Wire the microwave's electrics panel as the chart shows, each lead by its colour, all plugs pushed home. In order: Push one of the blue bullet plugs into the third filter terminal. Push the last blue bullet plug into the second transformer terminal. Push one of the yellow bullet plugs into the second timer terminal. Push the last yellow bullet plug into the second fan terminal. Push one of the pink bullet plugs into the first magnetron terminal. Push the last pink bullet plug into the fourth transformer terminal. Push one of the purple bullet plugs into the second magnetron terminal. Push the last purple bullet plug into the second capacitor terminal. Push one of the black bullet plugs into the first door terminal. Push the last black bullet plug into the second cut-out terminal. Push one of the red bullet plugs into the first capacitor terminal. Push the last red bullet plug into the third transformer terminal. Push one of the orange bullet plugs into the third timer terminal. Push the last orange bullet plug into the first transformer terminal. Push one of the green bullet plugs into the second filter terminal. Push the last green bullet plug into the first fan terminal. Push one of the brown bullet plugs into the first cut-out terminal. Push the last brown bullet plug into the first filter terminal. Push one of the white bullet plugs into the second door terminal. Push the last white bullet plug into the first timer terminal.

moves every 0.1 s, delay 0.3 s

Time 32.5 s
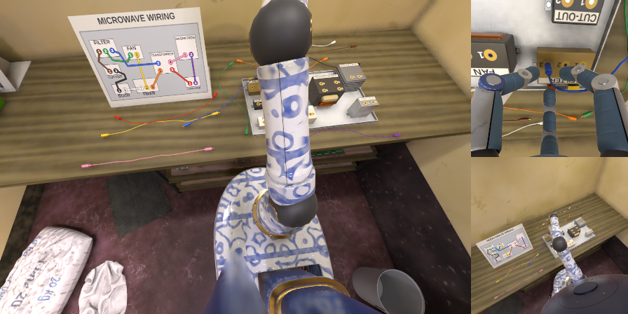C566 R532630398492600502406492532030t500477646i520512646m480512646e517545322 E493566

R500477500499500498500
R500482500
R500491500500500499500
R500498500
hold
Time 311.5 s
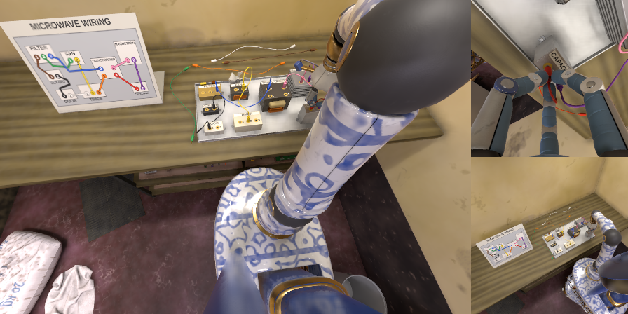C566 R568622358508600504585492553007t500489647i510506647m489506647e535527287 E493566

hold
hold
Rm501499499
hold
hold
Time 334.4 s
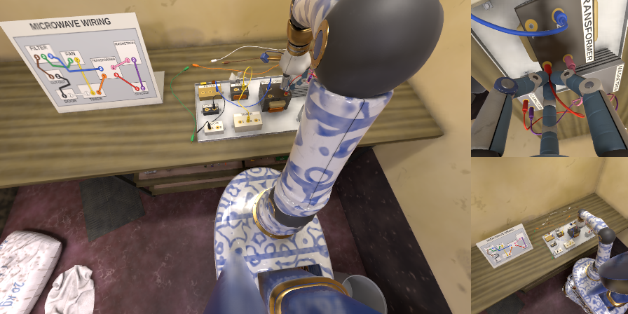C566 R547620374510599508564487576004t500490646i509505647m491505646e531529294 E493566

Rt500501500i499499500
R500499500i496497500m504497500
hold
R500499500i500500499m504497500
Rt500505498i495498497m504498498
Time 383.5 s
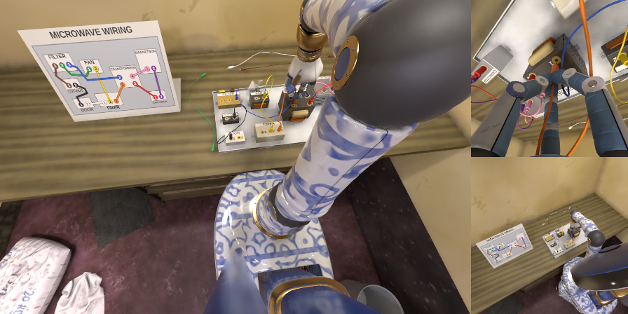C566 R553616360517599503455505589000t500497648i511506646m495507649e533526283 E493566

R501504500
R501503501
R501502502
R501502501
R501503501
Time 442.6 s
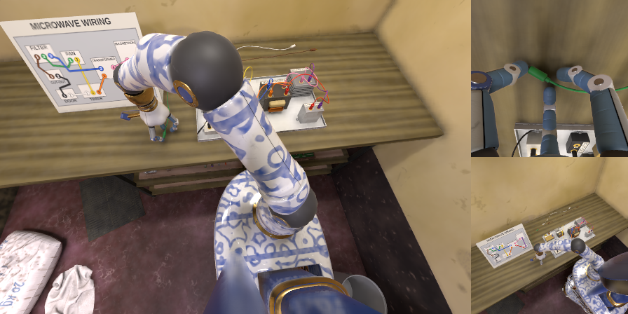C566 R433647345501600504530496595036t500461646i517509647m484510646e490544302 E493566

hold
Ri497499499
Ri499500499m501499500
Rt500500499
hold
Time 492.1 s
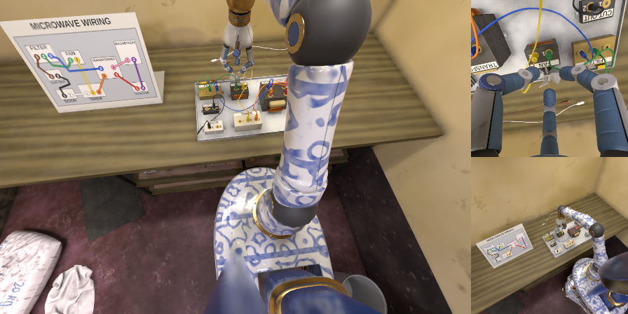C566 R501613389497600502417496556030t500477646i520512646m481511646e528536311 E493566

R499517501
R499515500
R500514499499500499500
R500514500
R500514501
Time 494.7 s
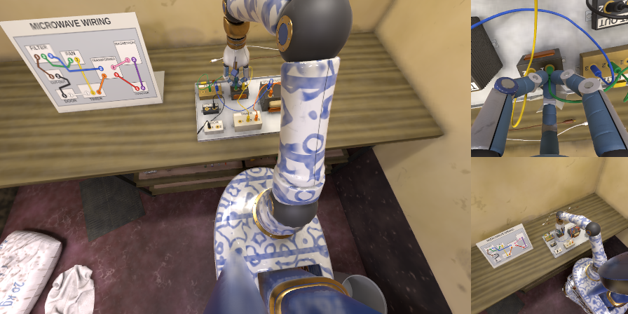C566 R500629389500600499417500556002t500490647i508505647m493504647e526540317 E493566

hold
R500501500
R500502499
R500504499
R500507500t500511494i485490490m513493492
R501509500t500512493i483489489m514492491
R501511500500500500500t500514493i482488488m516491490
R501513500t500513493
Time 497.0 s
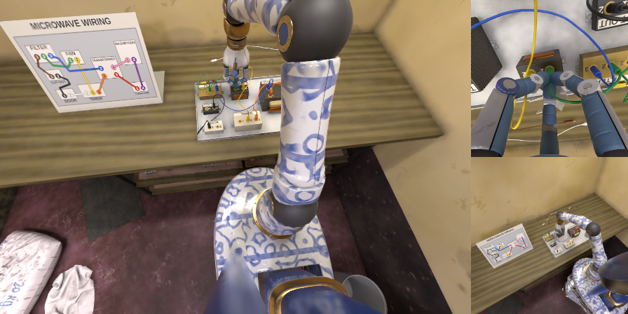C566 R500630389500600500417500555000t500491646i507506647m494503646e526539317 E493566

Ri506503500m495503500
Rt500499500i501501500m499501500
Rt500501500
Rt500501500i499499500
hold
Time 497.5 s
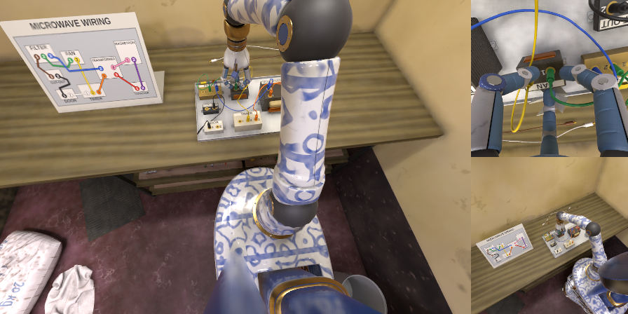C566 R500631388500600500417500556031t500477647i521512646m480511647e526540317 E493566

R500499500
R500498500
R500491500
R500485500
R500480500
R500479500
R500478500
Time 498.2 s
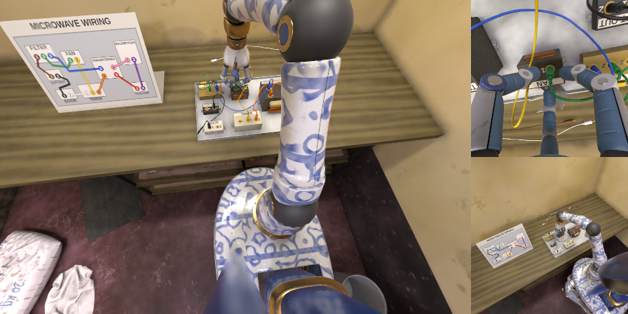C566 R500628388500600500417500556030t500477647i520511646m480512647e526539317 E493566

R500477500
R500476500
R500478500
R500486500
hold
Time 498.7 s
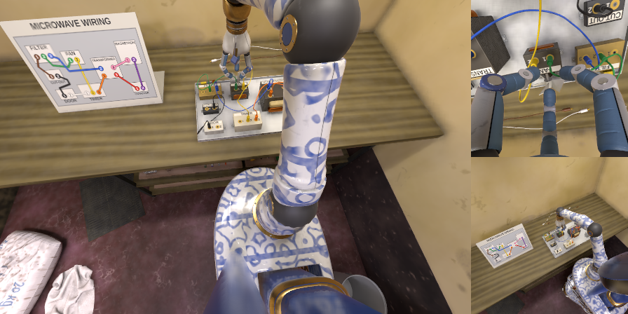C566 R500617389500600500417500556030t500477647i520511646m480512647e527538314 E493566

hold
hold
B503500500
B511500500
B521500500
B528500500
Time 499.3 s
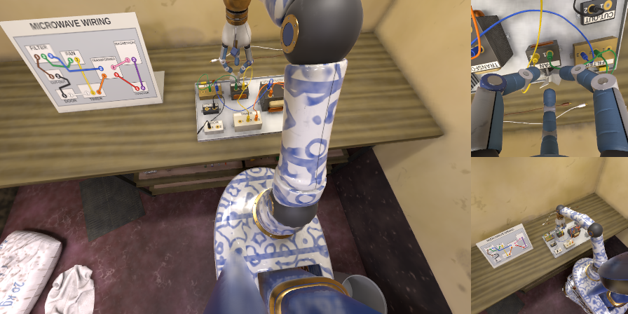C566 R500612388500600500417500556030t500477647i520511646m480512647e527537313 E493566

B528500500
B522500500
B511500500
hold
hold
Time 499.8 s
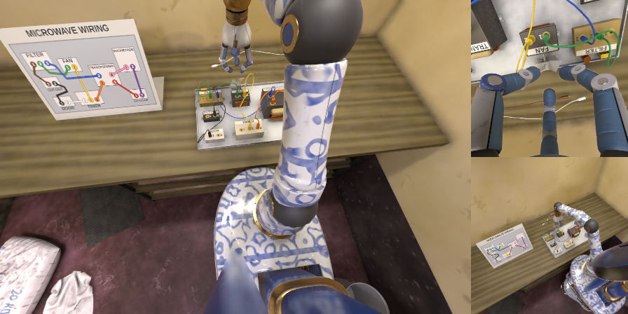C566 R500612388500600500417500556030t500477647i520511646m480512647e527537313 E493566

hold
hold
hold
R500498503500504500500
R499497507501510500500
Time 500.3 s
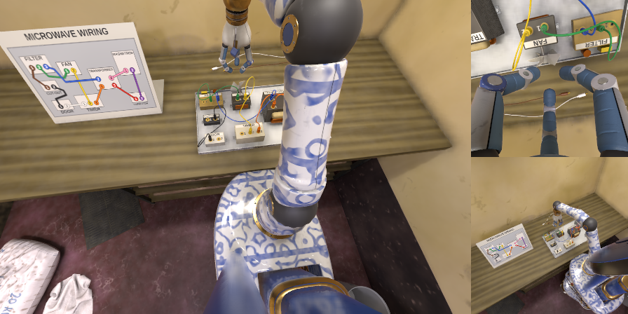C566 R500612388500600500417500556030t500477647i520511646m480512647e527537313 E493566

R498501512501519500500
R498506516502526500500
R498511520502530500500
R497512521502532500500
R497512521502533500500
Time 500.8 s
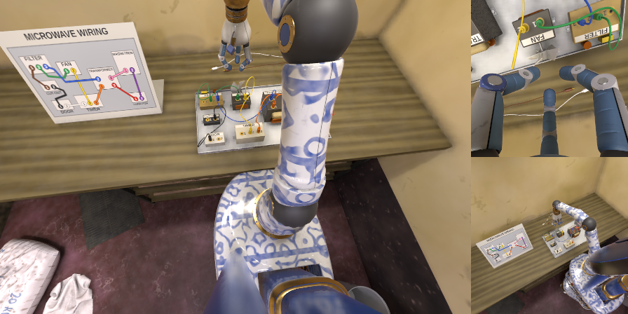C566 R500611391500600501426500567030t500477647i520511646m480512647e526538315 E493566

R497512521503534500500
R497512521503534501500
R497512521503534501500
R498512522503533501500
R497512522504533502500
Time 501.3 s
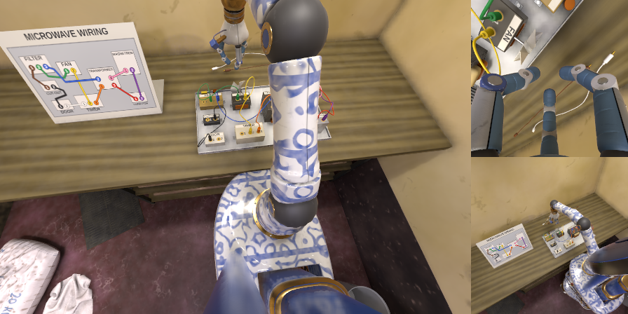C566 R499617402501600504475497597030t500477647i520511646m480512647e521545323 E493566

R497512521504533502500
R497511521503533502500
R497512521503534503500
R498512521503533503500
R497512521503533503500
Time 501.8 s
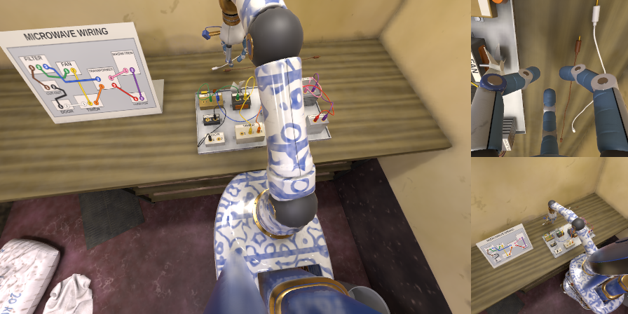C566 R497624414502600508535492593030t500477647i520511646m480512647e516553330 E493566

R497512521503533503500
R498514520503532503500
R498515516502528503500
R499518510500521502500
R499518504499515501500
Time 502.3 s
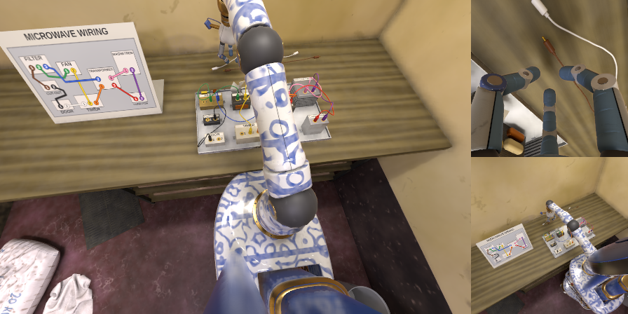C566 R495630425503599511583491555030t500477647i520511646m480512647e511565338 E493566

R500511501499508500500
hold
hold
hold
R500500500
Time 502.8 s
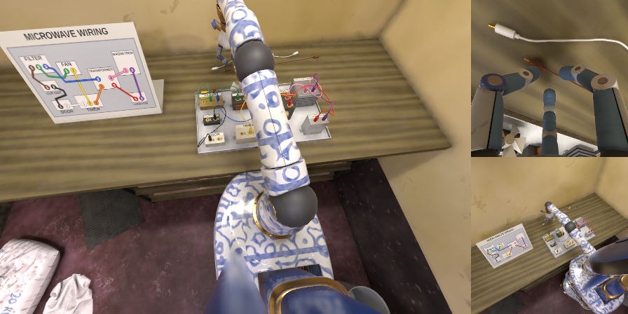C566 R495638429504599510597494523030t500477647i520511646m480512647e510575344 E493566

Rt500486500i496498500m503498500
hold
Rt500486500
hold
hold
hold
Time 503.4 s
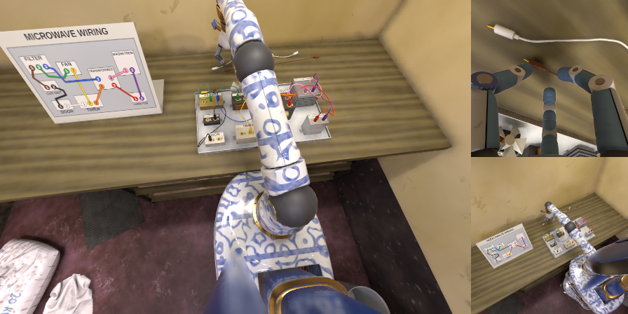C566 R495638430504599510597494523034t500465647i517510647m482510647e510575344 E493566

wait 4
R500508499499502500500
R500517497499504500500
R500521498499504500500
R500517499
R500510500
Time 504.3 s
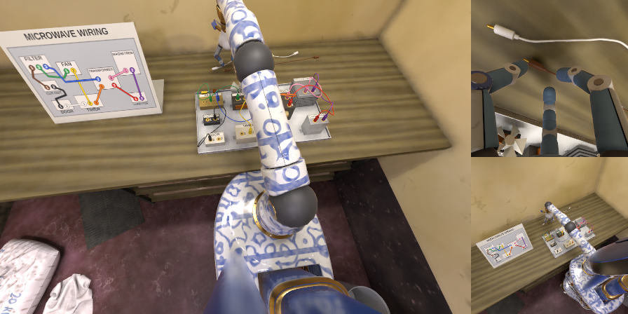C566 R495639430504599510597494522036t500460647i516509646m483510647e510575344 E493566

R500504499t500501499
hold
Rt500501500
Rt500501501
Rt500498501i493496500m507496500
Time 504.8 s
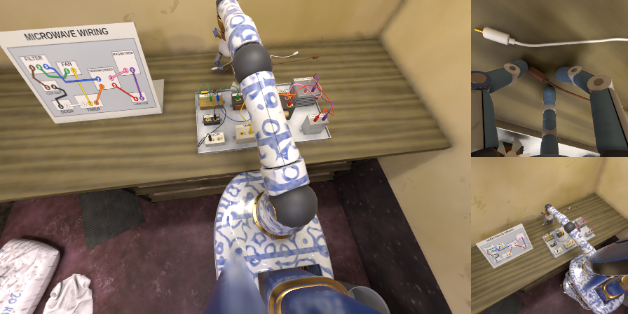C566 R495646429504600509598495519036t500461646i516509646m483510647e509576344 E493566

Rt500500501
Rt500500501i493496500m507496500
Ri495497500m506497500
Rt500501501
hold
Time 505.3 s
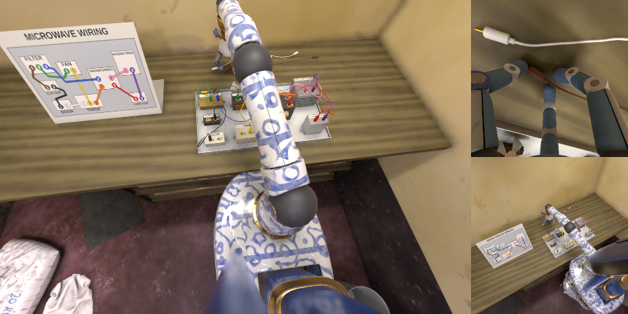C566 R495646429503600509598495519029t500461646i512507647m487507647e509576344 E493566

hold
hold
Rt500500499
hold
Rt500499498
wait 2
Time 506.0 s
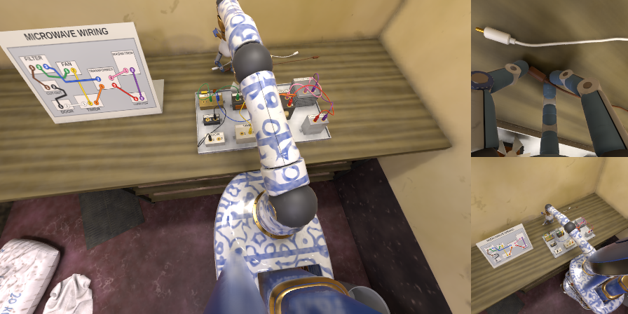C566 R495646429503600509598495519022t500461647i508504647m493504647e509576344 E493566

Rt500501501m500500499
Rt500503503
R501501501499500503500t500504504m500500499
R502501501499499508500t500504503
R504502501497499515500i499500499
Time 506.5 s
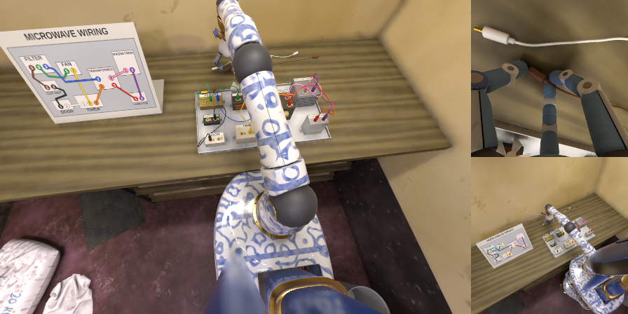C566 R495646429504600509598495519022t500460645i508504647m493504647e509576344 E493566

R505501500496499521500t500500499i498500499
R505500501496499527500t500498497m500500501
R505499501496499529500t500493495i498499499m501500501
R505499501495499530500t500497497i498499500
R505500501495499530500t500499500i499500500m501500501
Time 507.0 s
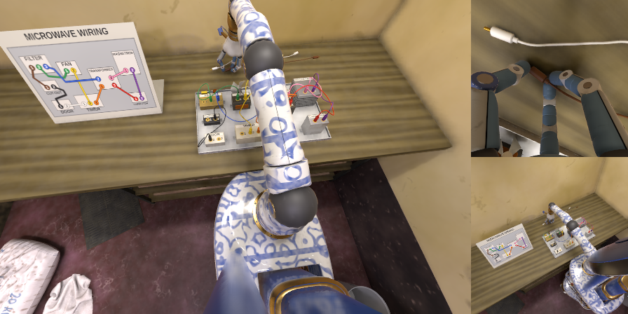C566 R495646429484599505597515520020t500463649i507504646m493504646e517575346 E493566

R504500501496499527500t500502502i501500500
R504500502497500522500
R502500501499500514500m500500499
hold
R500499500500500502500i499500500
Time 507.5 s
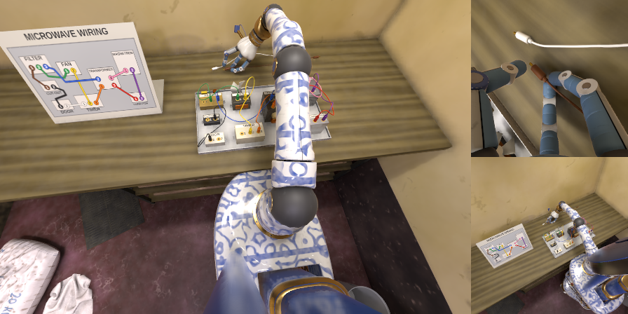C566 R496646429438579497577561518022t500459646i507504647m493504648e536583351 E493566

hold
hold
hold
hold
Rm501499500
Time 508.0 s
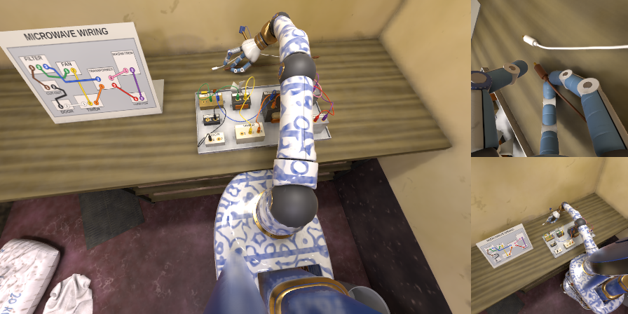C566 R496646429429570496569571517022t500460647i508504647m493504647e540588352 E493566

Rt500505500i495498500m505497500
hold
Rt500505500i495497499m506497499
Rt500505500i494497499m506497498
Rt500505500
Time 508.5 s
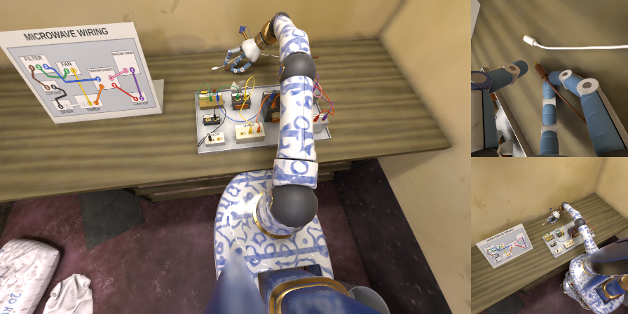C566 R496646429429570496569571517020t500462647i507504647m493504648e540588352 E493566

Rt500505500m506498498
Rt500505500i496499498
Rt500505500
Rt500505500
Rt500505500i495500498
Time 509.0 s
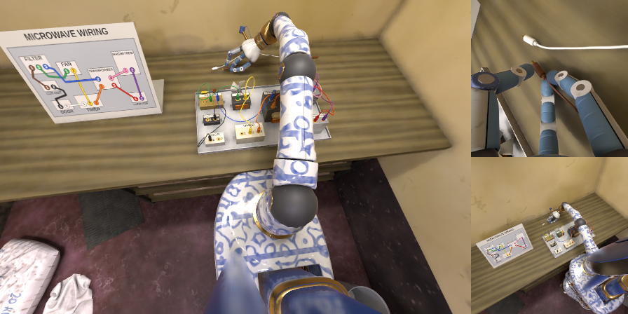C566 R496646429429570496569571517012t500470647i506501649m493501649e540588352 E493566

Rt500505500
Rt500505500
Rt500505500
Rt500505500
Rt500505500
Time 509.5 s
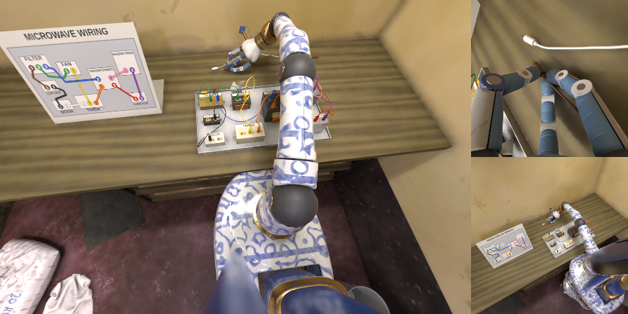C566 R496646429429570496569571517007t500478647i506501649m494501649e540588352 E493566

Rt500506500
Rt500506500
Rt500506500
Rt500505497i489495494m511495494
Rt500507496i486493492m513494492
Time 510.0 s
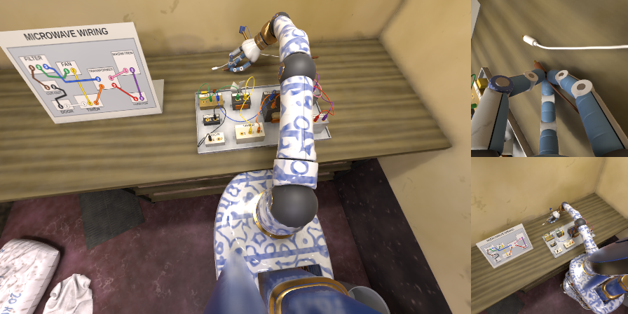C566 R496646429429570496569571517002t500485647i506501649m494501649e540588352 E493566

hold
hold
R500489500
R500477499501499500500
R499463497505498499500
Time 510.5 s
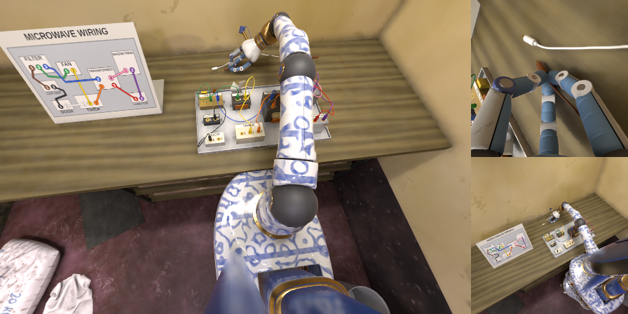C566 R496646429429570496569571517000t500488647i506502649m495501649e540588352 E493566

R497453495509496497500
R493443490517493495500
R490440487523490493500
R490440484526489491500
R490441485527488490500
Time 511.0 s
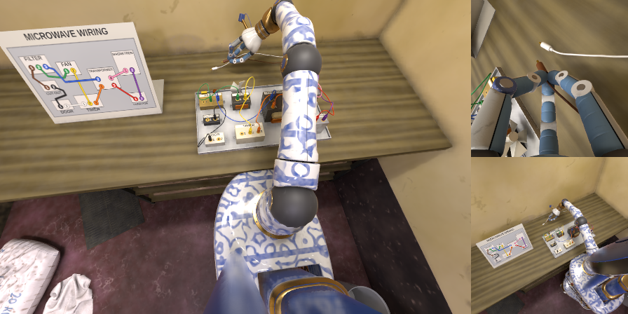C566 R495632428430572499569568524000t500488647i506502649m495501649e540578348 E493566

R489440485527487488500
R489440485526487487500
R490441485525487486500
R490441485525487486500
R490441485525487485500
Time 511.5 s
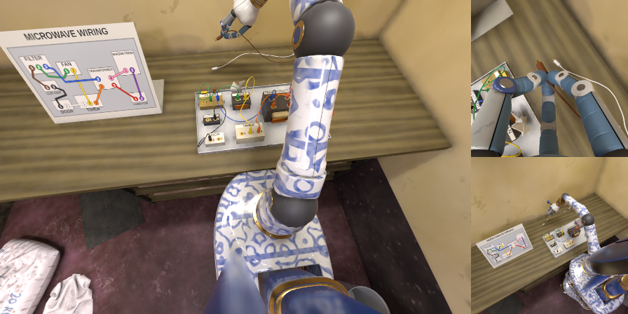C566 R490601421441578521569535564000t500488647i506502649m495501649e536548328 E493566

R489442484524487484500
R489441485523488482500
R489440485523488481500
R489441485522488481500
R489443484521488480500
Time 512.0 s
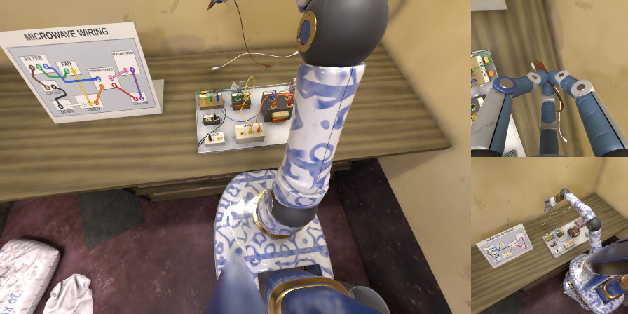C566 R485570414454577544553484583000t500488647i506502649m495501649e531534308 E493566

R484451477518487480500
R477460467515485481500
R470478458508483485500
R467495453501483489500
R466505452498483492500
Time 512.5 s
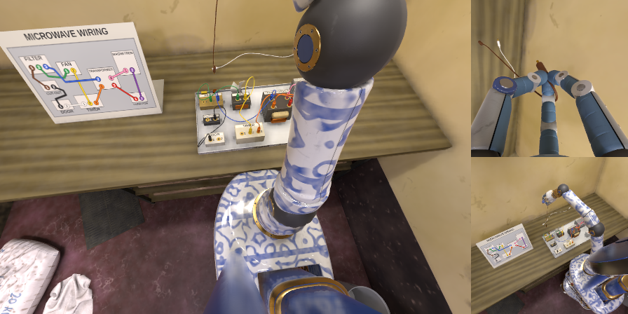C566 R479540405468570564520439576000t500488647i506502649m495501649e527530296 E493566

R466507451497483493500
R465508450497483494500
R466508451498483495500
R466508451498482495500
R466507451499482496500
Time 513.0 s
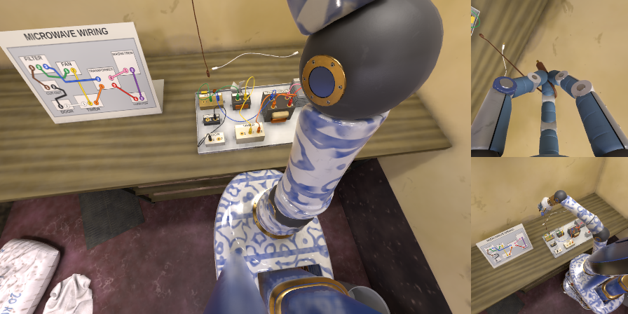C566 R462536381463573558483434573000t500488647i506502649m495501649e526527285 E493566

R466507452500482497500
R466507450501482498500
R466508450501482499500
R468512452501483499500
R476525461500485498500
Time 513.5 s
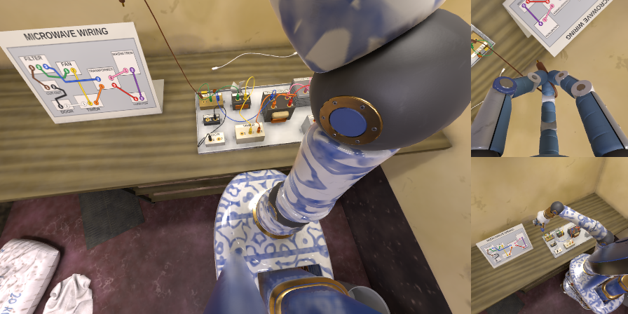C566 R444540354454577544456437564000t500488647i506502649m495501649e527526276 E493566

R488539473500488496500
R501547489498493496500
R511548501498497496500
R517546508498499496500
R519543511498500495500
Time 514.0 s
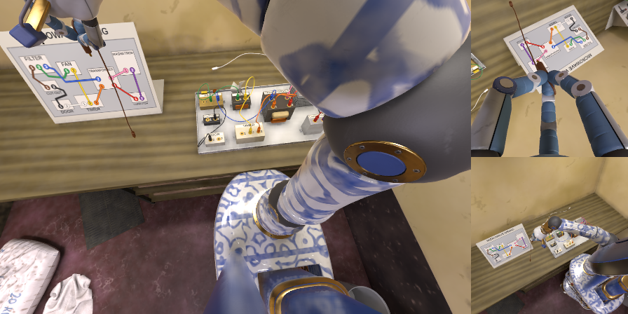C566 R430551332446578531437438547000t500488647i506502649m495501649e529525270 E493566

R522540513497501495500
R524538514498500496500
R527536515499500496500
R529537517499501496500
R530537518499501496500
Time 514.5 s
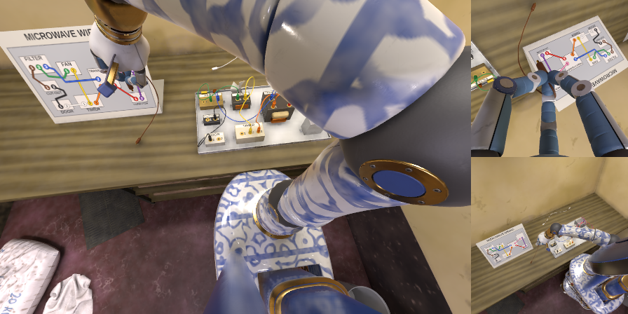C566 R438576336452583527432445548000t500488647i506502649m495501649e531525267 E493566

R531538517499500496500
R531539517499500496500
R532541519499501496500
R532541520499501496500
R532542519499500495500
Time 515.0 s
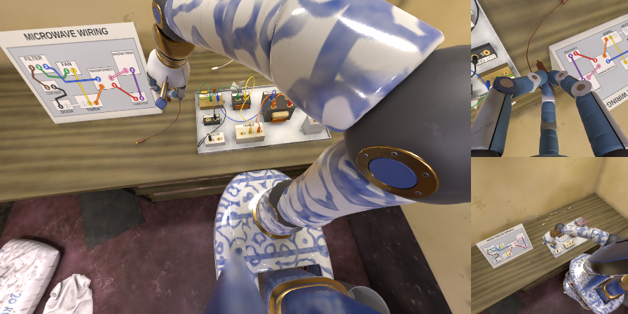C566 R453595344457587525428450549000t500488647i506502649m495501649e532525268 E493566

R528543516499500495500
R522542513499501495500
R513535507499501496500
R504525502
R500512500
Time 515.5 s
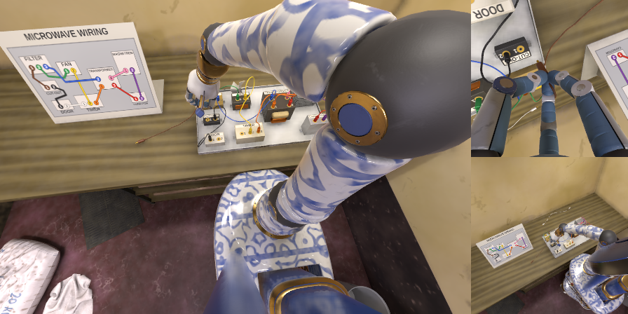C566 R470618354464590523425457550000t500488647i506502649m495501649e529526277 E493566

R500504500
hold
hold
hold
hold
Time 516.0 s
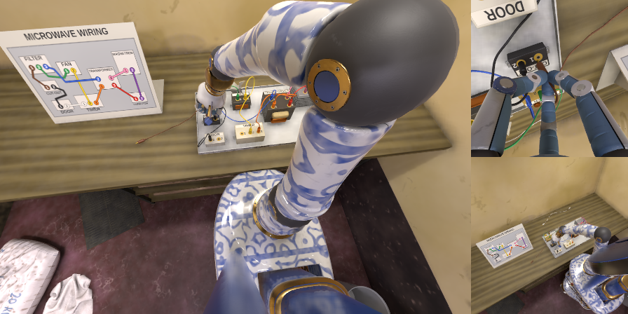C566 R473630356467592523424460551000t500488647i506502649m495501649e527526283 E493566

hold
hold
hold
hold
R500500500500500499500
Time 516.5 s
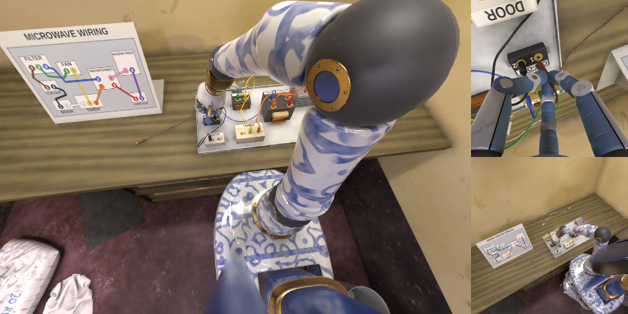C566 R473629356467592523424460551000t500488647i506502649m495501649e527526283 E493566

hold
hold
hold
hold
hold
